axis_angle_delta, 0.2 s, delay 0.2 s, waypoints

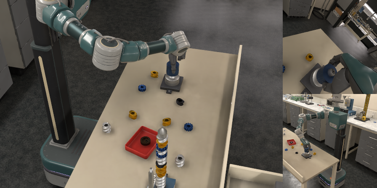R 527 24 883, 2 1 -100, -28 96 0, 48, tips 14 16 124, 24 79 125, 6 78 125, -10 43 56, -22 42 51. Base. Camera 852 -1352 1919, -25 72 -65, 95 32 -1

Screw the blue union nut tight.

position: -0.2 -0.1 0.0; rotation: 0.03 -0.01 -1.00 16.7; gripper: 3.3; thumb: 0.6 2.0 -0.4; index: -0.1 -1.2 -0.1; middle: 0.0 -1.1 -0.2; ring: 0.0 -0.1 0.0; little: 0.0 0.0 0.0
base: 0.0 0.0 0.0
